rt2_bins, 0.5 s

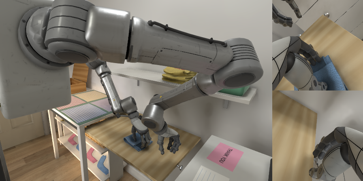R 497 -238 817, 0 0 -100, 97 -26 0, 30, tips 15 27 135, 25 74 135, 6 74 135, -12 74 132. L 514 -46 750, 6 5 -100, 5 100 5, 51, tips 13 -17 134, 25 -84 135, 6 -84 135, -12 -84 131. Base. Camera -69 -563 1299, 70 66 -29, 69 -72 2

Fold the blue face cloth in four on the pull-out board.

0 128 128 128 128 128 128 180 128 128 128 128 128 128 128 128 128 128 128 128 128 125 127 128 128 128 214 130 104 122 127 141 126 128 134 127 128 132 128 128 128 128
